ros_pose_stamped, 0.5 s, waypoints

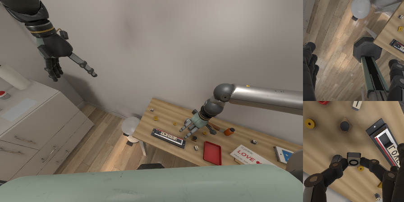R 376 -275 123, 1 7 -100, -50 87 6, 18, tips 0 -18 145, 23 82 144, 0 17 146, -23 78 145. L 489 299 464, 0 0 -100, 0 -100 0, 126, tips 0 76 145, 23 -74 147, 0 -74 147, -23 -74 147. Base. Camera 129 -4 729, 61 -3 -79, -4 -100 0
right_pose: {position: {x: 0.3761, y: -0.2753, z: 0.1227}, orientation: {x: -0.257, y: 0.966, z: 0.033, w: 0.014}}
right_gripper: {position: 0.0178}
right_thumb: {thumb_x: 0.0000, thumb_y: -0.0181, thumb_z: 0.1448}
right_index: {index_x: 0.0230, index_y: 0.0823, index_z: 0.1436}
right_middle: {middle_x: 0.0000, middle_y: 0.0174, middle_z: 0.1465}
right_ring: {ring_x: -0.0230, ring_y: 0.0780, ring_z: 0.1452}
left_pose: {position: {x: 0.4886, y: 0.2992, z: 0.4641}, orientation: {x: -1.000, y: 0.000, z: 0.001, w: 0.000}}
left_gripper: {position: 0.1261}
left_thumb: {thumb_x: 0.0000, thumb_y: 0.0757, thumb_z: 0.1449}
left_index: {index_x: 0.0230, index_y: -0.0741, index_z: 0.1465}
left_middle: {middle_x: 0.0000, middle_y: -0.0741, middle_z: 0.1465}
left_ring: {ring_x: -0.0230, ring_y: -0.0741, ring_z: 0.1465}
base: {forward: 0.0000, left: 0.0000, turn_left: 0.000}

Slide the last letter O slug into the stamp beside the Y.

right_pose: {position: {x: 0.3843, y: -0.1289, z: 0.1225}, orientation: {x: -0.504, y: 0.862, z: 0.052, w: -0.002}}
right_gripper: {position: 0.0031}
right_thumb: {thumb_x: 0.0000, thumb_y: -0.0119, thumb_z: 0.1430}
right_index: {index_x: 0.0230, index_y: 0.0819, index_z: 0.1438}
right_middle: {middle_x: 0.0000, middle_y: 0.0075, middle_z: 0.1433}
right_ring: {ring_x: -0.0230, ring_y: 0.0779, ring_z: 0.1452}
left_pose: {position: {x: 0.4889, y: 0.2999, z: 0.4638}, orientation: {x: -1.000, y: 0.000, z: 0.000, w: 0.000}}
base: {forward: 0.0000, left: 0.0001, turn_left: 0.000}
